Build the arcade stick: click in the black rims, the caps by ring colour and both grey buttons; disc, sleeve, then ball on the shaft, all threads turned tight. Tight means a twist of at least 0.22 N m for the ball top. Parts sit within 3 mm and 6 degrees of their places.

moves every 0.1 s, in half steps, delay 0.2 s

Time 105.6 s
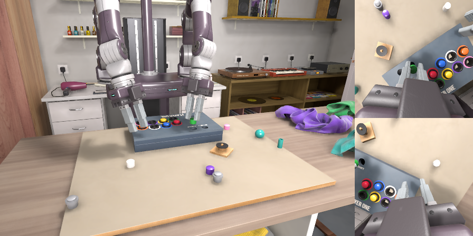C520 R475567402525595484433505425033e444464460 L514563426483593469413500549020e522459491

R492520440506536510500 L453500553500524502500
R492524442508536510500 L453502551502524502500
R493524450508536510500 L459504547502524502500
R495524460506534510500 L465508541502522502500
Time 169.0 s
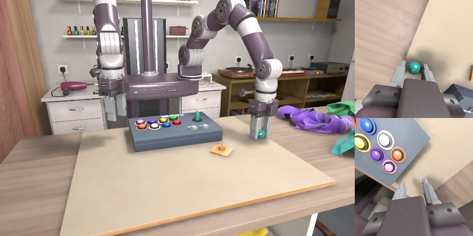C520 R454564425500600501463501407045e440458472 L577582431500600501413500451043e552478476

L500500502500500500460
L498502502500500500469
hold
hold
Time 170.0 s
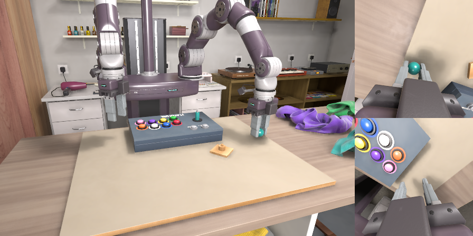C520 R454564424500600501463501407045e440458472 L574578432500600501411500454030e549474478

L411460520502522502500
L405458523502522502500
L403456523500522502500
L403458523500520502500
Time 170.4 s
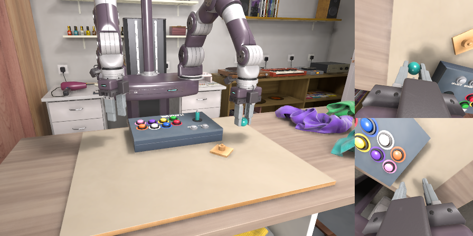C520 R454564424500600501463501407045e440458472 L554568436501600500404501470030e537464484

L405460523502520502500
L409466520502522502500
L416476518500522502500
L432490516500520502500
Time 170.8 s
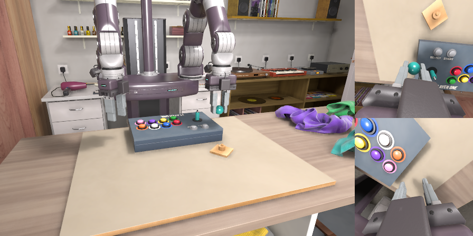C520 R454564425500600501463501407045e440458472 L536560440501600500401501484030e526456492

L454502513502516502500
L474508509
L488506504500504500500
hold
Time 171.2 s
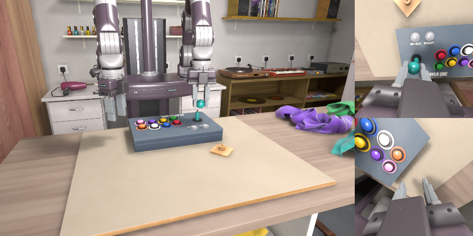C520 R454564425500600501463501407045e440458472 L523558443500600501400500497030e521455494

L498502502
hold
hold
hold
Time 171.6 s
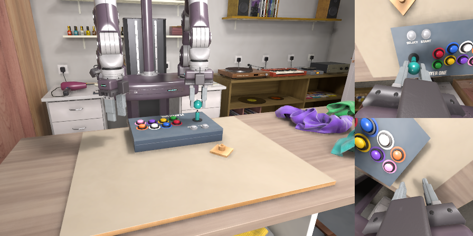C520 R454564424500600501463501407045e440458472 L522559443500600501400500498030e521455494

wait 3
L500506504
L500508506
L500508504
L500508502
L500508502
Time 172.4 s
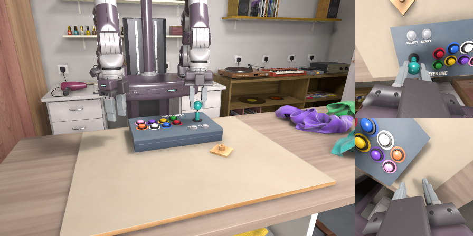C520 R454564424500600501463501407045e440458472 L523560444500600501400500498030e521455494

L500510502
L500510504
L500506502
L500506502
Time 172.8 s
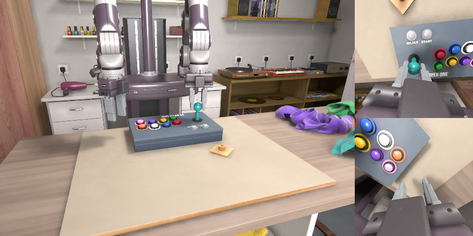C520 R454564424500600501463501407045e440458472 L523561444500600501400500498030e521456493

hold
hold
L500506502500546500500
L500506502500590500500
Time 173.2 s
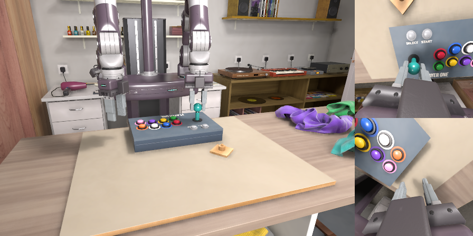C520 R454564425500600501463501407045e440458472 L523561444500600501400500498030e521456492

L500506502500606500500
L500506502500608500500
L500506502500608500500
L500506502500608502500
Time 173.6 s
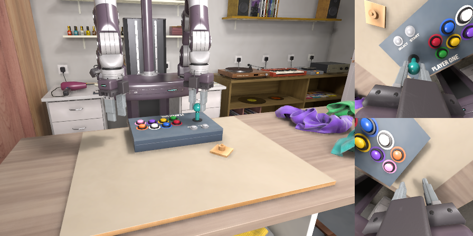C520 R454564425500600501463501407045e440458472 L523561443501600501425500566030e521456492

L500506502500610502500
L498506502500610502500
L498506502500608502500
L498506502502608502500
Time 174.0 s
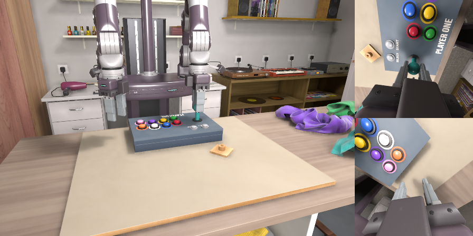C520 R454564425500600501463501407045e440458472 L523561443501600500498500600030e521456492

L498506504502610500500
L498506504502608500500
L498506504502608502500
L498506504502602500500
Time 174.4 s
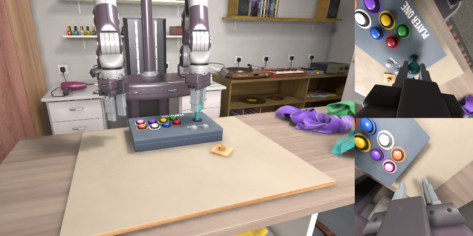C520 R454564424500600501463501407045e440458472 L523561443501600500572500570030e521456493

L498504504502564500500
hold
L500504504502504500500
hold
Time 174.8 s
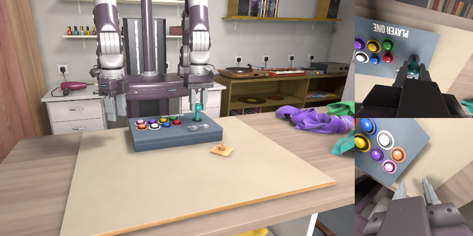C520 R454564424500600501463501407045e440458472 L523562443500600500596500528030e521456493

hold
L498504504502500500510
hold
L500504504
hold
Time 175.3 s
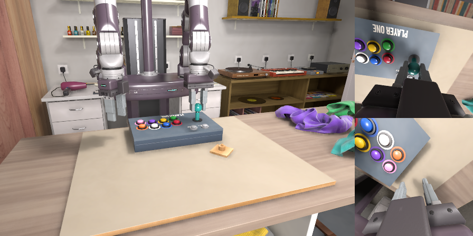C520 R454564424500600501463501407045e440458472 L522562443500600500596500528040e521456492

L500502502500494500500
L500502502500456500500
L500502502500414500500
L498502502500396500500
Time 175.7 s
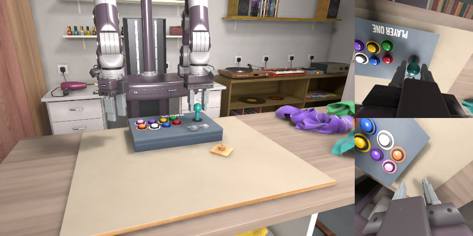C520 R454564425500600501463501407045e440458472 L523562443500600501594499534040e521457492

L498500502500392498500
L500500502500392498500
L500502502500394500500
L500502504500394500500
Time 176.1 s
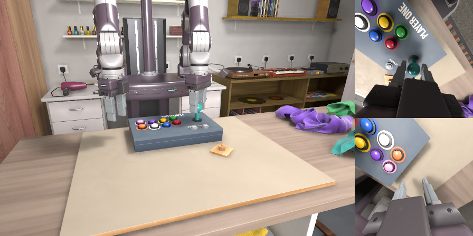C520 R454564424500600501463501407045e440458472 L522562443501600501542499591040e521457492

L500502504500392498500
L500502502500392498500
L498502502500394500500
L498502502500394500500
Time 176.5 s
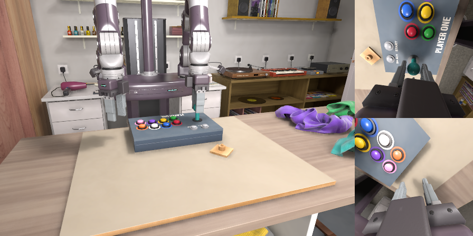C520 R454564424500600501463501407045e440458472 L523562443501600501462499593040e521457492

L500502502500392500500
L500502502500392500500
L500500502500394498500
L500500502500394498500
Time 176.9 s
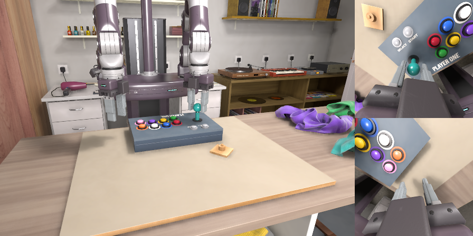C520 R454564424500600501463501407045e440458472 L523562443500600501406500535040e521457492

L500502502500392500500
L500502502500392500500
L498502502500394500500
L498502504498394498500
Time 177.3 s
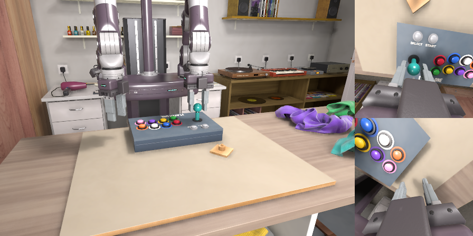C520 R454564424500600501463501407045e440458472 L523562443500600501410501456040e521457492

L500502504498392498500
L500500502500392500500
L500500502500394500500
L500502502500394500500
